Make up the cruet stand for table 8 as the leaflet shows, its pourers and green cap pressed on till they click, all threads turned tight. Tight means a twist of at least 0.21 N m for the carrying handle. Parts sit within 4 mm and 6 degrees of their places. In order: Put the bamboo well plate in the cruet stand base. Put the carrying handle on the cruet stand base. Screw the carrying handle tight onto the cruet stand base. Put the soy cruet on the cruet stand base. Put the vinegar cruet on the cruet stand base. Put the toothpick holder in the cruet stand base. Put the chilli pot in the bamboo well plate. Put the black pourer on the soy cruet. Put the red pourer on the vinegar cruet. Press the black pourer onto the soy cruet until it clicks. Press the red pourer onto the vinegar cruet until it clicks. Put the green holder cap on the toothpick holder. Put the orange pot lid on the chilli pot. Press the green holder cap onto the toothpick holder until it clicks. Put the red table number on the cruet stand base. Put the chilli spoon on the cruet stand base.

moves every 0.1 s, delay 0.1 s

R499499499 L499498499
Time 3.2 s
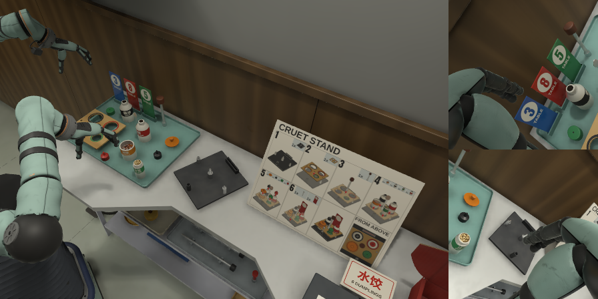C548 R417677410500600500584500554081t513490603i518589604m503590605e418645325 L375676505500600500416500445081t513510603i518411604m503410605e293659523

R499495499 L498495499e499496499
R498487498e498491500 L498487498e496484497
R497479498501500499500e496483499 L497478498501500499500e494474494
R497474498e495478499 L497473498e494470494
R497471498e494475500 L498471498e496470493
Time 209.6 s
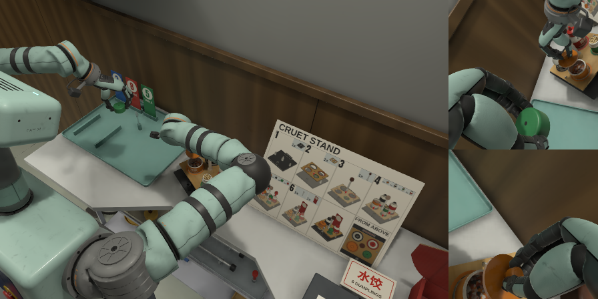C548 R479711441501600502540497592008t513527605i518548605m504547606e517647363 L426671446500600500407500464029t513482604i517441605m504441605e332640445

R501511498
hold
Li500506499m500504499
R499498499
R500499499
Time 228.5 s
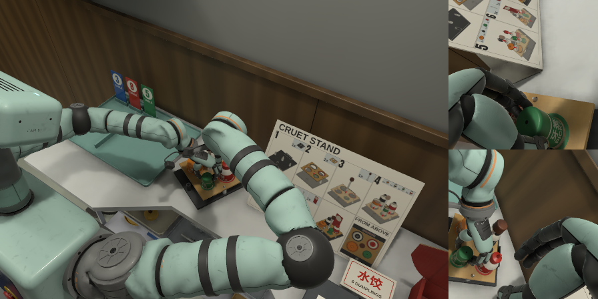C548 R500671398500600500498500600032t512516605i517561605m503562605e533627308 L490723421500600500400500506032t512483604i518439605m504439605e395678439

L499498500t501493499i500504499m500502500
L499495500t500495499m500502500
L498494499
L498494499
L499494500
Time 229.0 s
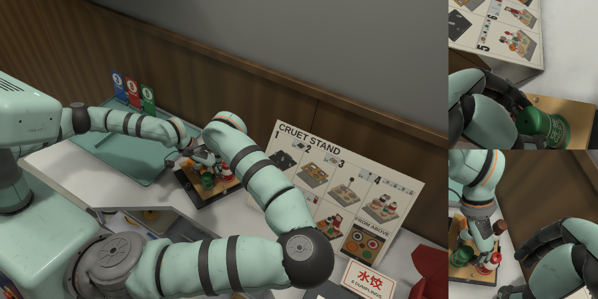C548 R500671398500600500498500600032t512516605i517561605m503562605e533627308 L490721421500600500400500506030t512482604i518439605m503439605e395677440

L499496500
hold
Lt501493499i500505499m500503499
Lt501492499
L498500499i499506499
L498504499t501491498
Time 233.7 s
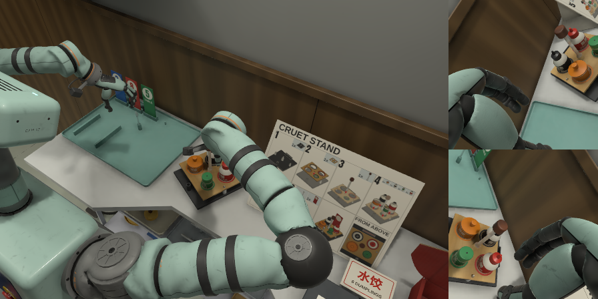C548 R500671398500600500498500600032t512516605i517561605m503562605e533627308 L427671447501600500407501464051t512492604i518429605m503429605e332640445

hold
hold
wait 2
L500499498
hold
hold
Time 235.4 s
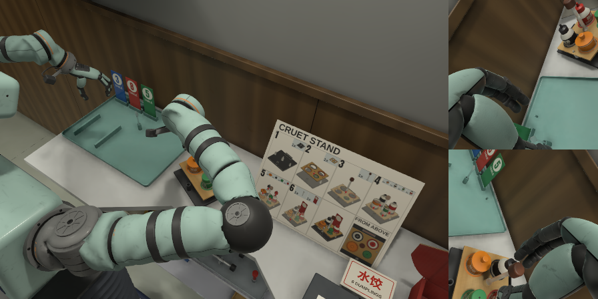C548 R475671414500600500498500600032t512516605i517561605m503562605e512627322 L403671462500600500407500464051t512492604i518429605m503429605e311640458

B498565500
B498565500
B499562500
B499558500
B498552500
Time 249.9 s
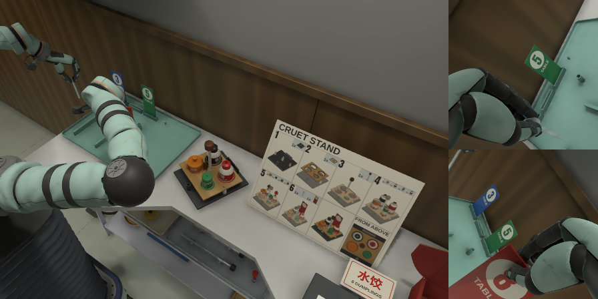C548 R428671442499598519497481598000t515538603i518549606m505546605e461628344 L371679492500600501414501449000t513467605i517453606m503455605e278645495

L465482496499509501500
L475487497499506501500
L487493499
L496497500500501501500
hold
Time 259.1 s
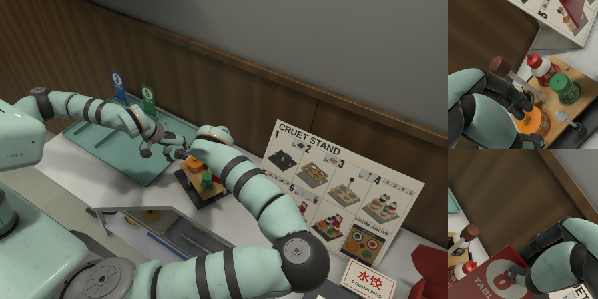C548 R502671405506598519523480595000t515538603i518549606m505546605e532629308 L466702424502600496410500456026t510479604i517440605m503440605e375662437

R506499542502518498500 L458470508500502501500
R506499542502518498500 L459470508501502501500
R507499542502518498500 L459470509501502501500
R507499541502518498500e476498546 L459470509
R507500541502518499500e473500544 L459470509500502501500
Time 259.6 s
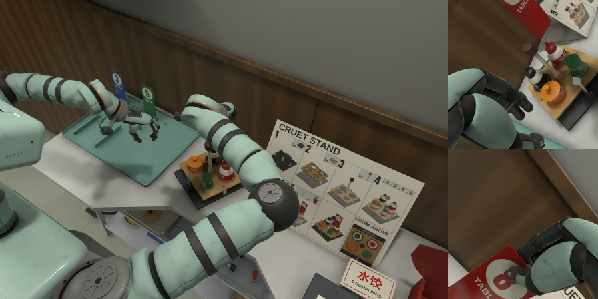C548 R506672429514598517553478582000t515538603i518549606m505546605e525631333 L444686429501600498409500459026t510479604i517440605m503440605e352650439

R506507538502516499500 L460470508501502501500
R505517533501514498500 L463472507501502500500
R504528521501510498500 L471478505
R503534509501505499500 L480484504500501501500
R503536502 L491491500
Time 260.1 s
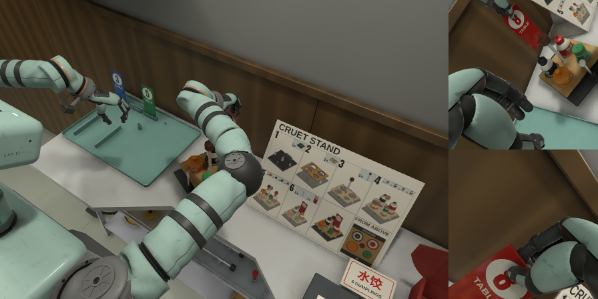C548 R509681446520597514571476566000t515538603i518549606m505546605e512635353 L425672434501600500408501462026t510479604i517440605m503440605e331639433

R502535499
R500530498
R499523498 L500499499
R500511498
R500502498
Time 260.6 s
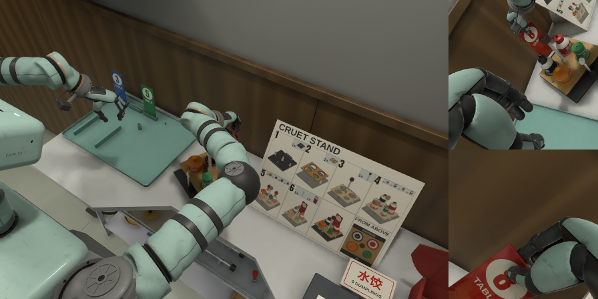C548 R509698447520597514572476565000t515538603i518549606m505546605e511645356 L423671434500600499407500462026t510479604i517440605m503440605e328638431

hold
hold
hold
hold
R501498498 L501498499
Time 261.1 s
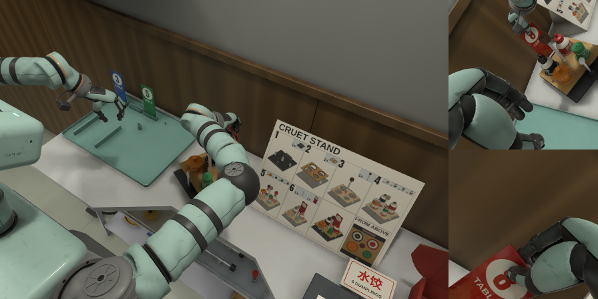C548 R509698447520597515572476565000t515538603i518549606m505546605e511646356 L423671434500600499407500462026t510479604i517440605m503440605e328638431

R502498497 L502498498
hold
hold
hold
R500501499501500501500
R500505500501499501500
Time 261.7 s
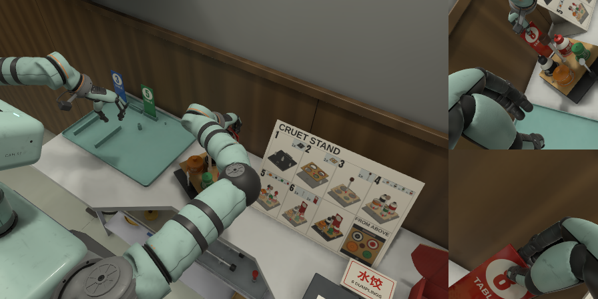C548 R510698446520597515572476565000t515538603i518549606m505546605e511646355 L424671434500600499407500462026t510479604i517440605m503440605e329638432

R500506500
R500506499e498502502
R500505498
R500504498
R500505498
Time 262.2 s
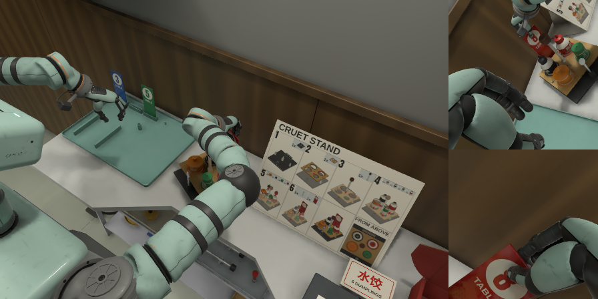C548 R510702447519597516571476566000t515538603i518549606m505546605e511647355 L424671434500600499407500462026t510479604i517440605m503440605e329638432

R500506498
R500507499
R501506500500500501500
R501503499
hold
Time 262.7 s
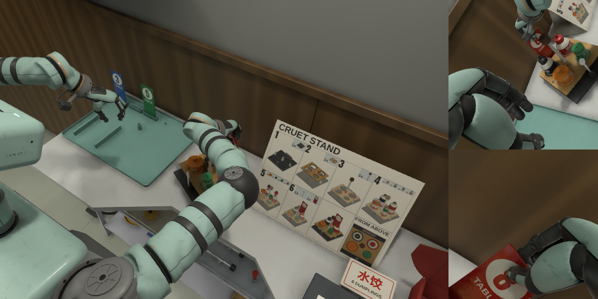C548 R510706447518597515571476566000t515538603i518549606m505546605e511650356 L424671434500600499407500462026t510479604i517440605m503440605e329638432

hold
hold
hold
hold
hold
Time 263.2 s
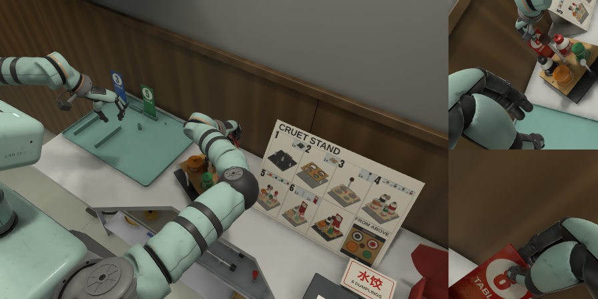C548 R510706447518597515571476566000t515538603i518549606m505546605e511650356 L424671434500600499407500462026t510479604i517440605m503440605e329638432

hold
R500491499
R500484499
R500481498
R500482498
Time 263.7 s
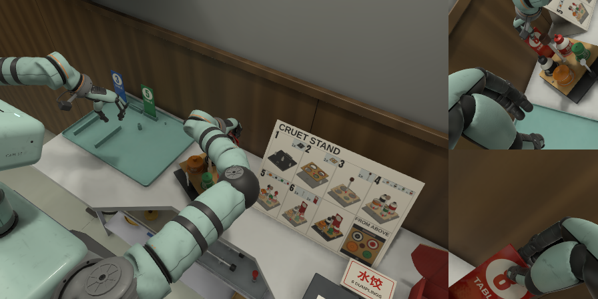C548 R510703447518597515571476566000t515538603i518549606m505546605e511649356 L424671434500600499407500462026t510479604i517440605m503440605e329638432

R500488498
hold
hold
hold
R500501498
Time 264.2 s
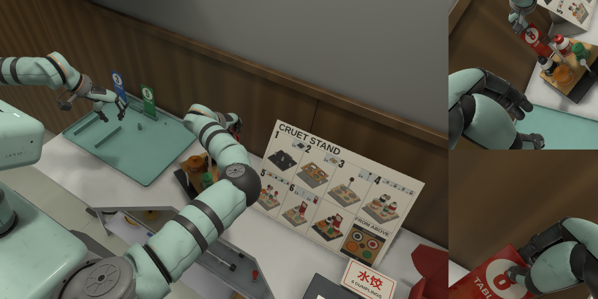C548 R510699447518597515571476566000t515538603i518549606m505546605e511646355 L424671434500600499407500462026t510479604i517440605m503440605e329638432

R499504498500499499500
R499505498
R500504498
R500504498
R500504499
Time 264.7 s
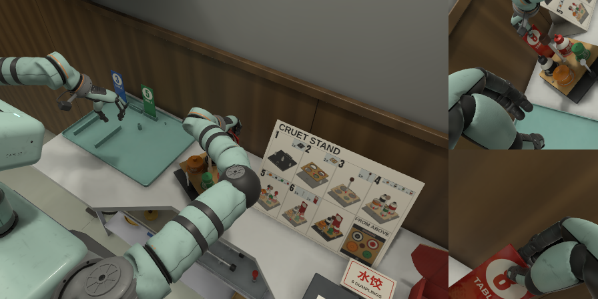C548 R510702447519597515571476567000t515538603i518549606m505546605e511648355 L424671434500600499407500462026t510479604i517440605m503440605e329638432

R500505499
R500506498
R500507498500500501500
R500507499e497502503
hold
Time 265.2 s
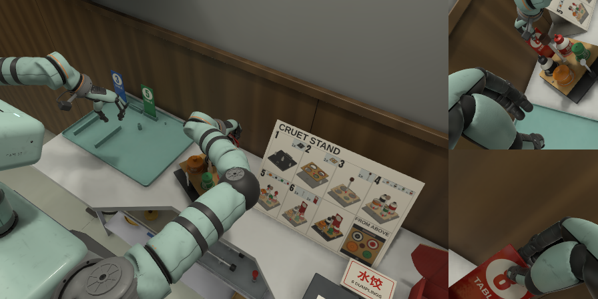C548 R510706447518597515571477567000t515538603i518549606m505546605e511650355 L424671434500600499407500462026t510479604i517440605m503440605e329638432

R501499499
hold
hold
Rt497497500i500504500m500504500
Rt498494500i499504500m501504500
Rt499494500i499504500m501504500
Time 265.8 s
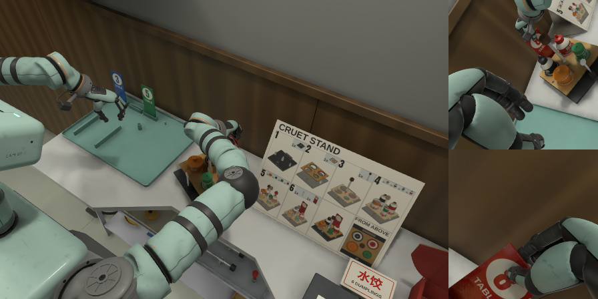C548 R510707447518597515571476567002t514536603i518552606m505549605e511650356 L424671434500600499407500462026t510479604i517440605m503440605e329638432

Rt500493500i499504499m501504499
Rt498490501i500504500m499504499
Rt497489501i501505500m499505500
Rt497492501i501505500m498507501
Rt498496501
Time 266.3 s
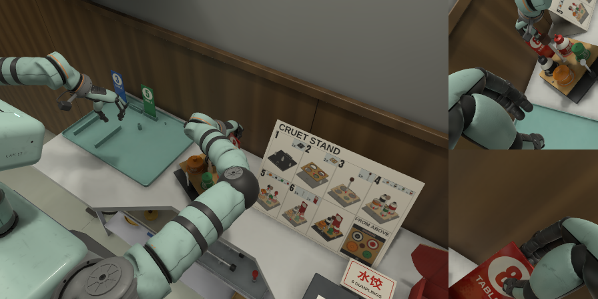C548 R510707447518597515571476567020t512524604i518557605m505555604e511650356 L424671434500600499407500462026t510479604i517440605m503440605e329638432

Ri500502500
hold
hold
R500486498
R500473498
R499463496500499500500
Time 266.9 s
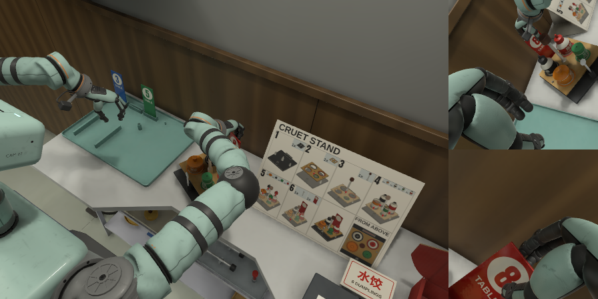C548 R510704447518597515571476566026t510521604i518560605m503559605e511649356 L424671434500600499407500462026t510479604i517440605m503440605e329638432

R498458492499498501500
R496462480498493501500
R494469468497488501500
R493477460496484502500e524481464
R492484456495483503500
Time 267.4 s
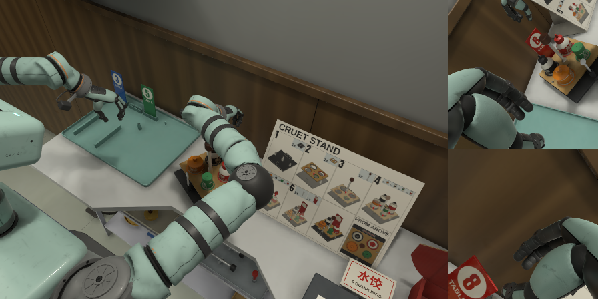C548 R508685439515598515564479574026t510521604i518560605m503560605e518638347 L424671434500600499407500462026t510479604i517440605m503440605e329638432

R491487455495483503500
R491489456495482503500
R491489456494482503500
R491488456494483503500
R490487456495483502500
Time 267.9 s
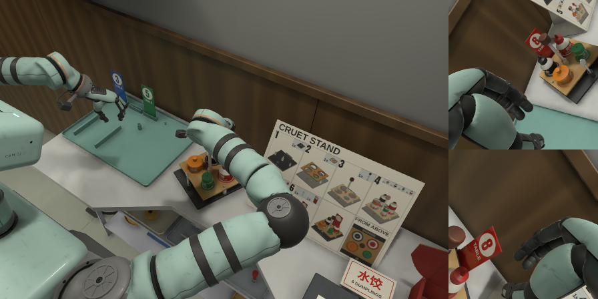C548 R503678413506599509533489594026t510521604i518560605m503560605e530630320 L424671434500600499407500462026t510479604i517440605m503440605e329638432

R490488456495482502500
R491488457495482503500
R491489459495484503500
R493491468495487502500
R495493478496490502500
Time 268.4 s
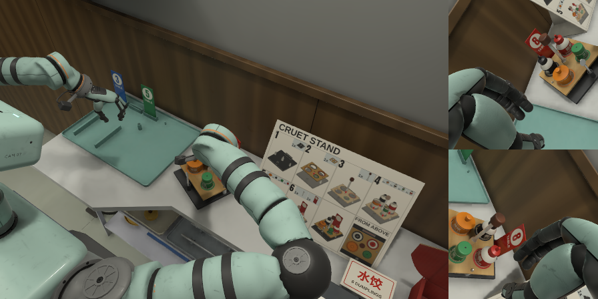C548 R499672392502600504506496600026t510521604i518560605m503560605e532627302 L424671434500600499407500462026t510479604i517440605m503440605e329638432

R497496488
L499499500
hold
hold
hold
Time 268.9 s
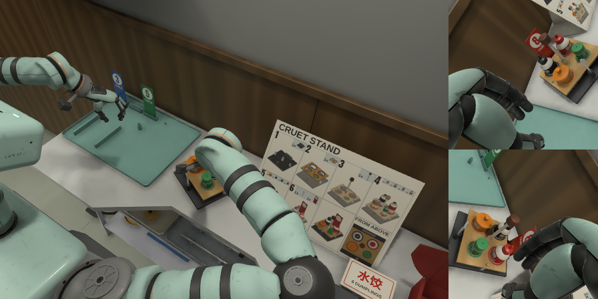C548 R497671386500600500497500600026t510521604i518560605m503560605e532627296 L424671434500600499407500462026t510479604i517440605m503440605e329638432

hold
R499499499
hold
R499499499
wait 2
B502496500
B508485499
B515471498
B519463498
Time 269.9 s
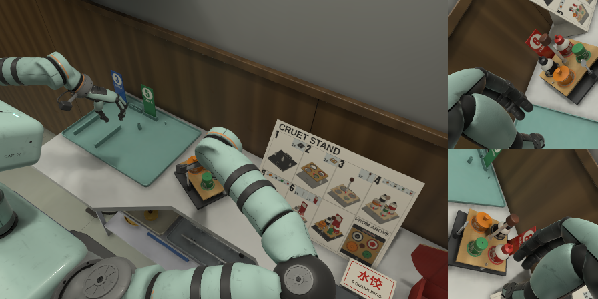C548 R500670386501600500497500600026t510521604i518560605m503560605e539627295 L427671434501600499407501462026t510479604i517440605m503440605e337638431

B519463498
B515471498
B508485499
hold
hold
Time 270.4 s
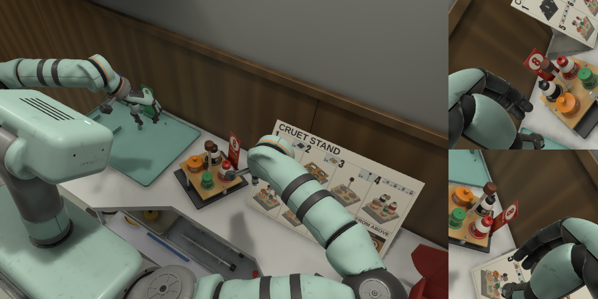C548 R522672383499600500498500600026t510521604i518560605m503560605e553626294 L449671431499600500407499463026t510479604i517440605m503440605e350638429

hold
hold
hold
hold
hold
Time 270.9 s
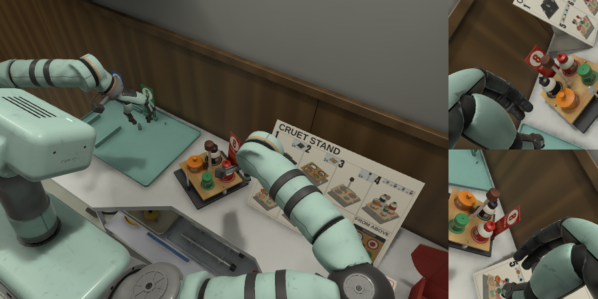C548 R518671383500600500498500600026t510521604i518560605m503560605e552627293 L445671432500600499407500463026t510479604i517440605m503440605e351638430

hold
hold
L510501502500499499500t503498500i500502500m500502500
L525504505501498499500t503497500m500501500
L538507508501497499500t503488497i500508498m500504499
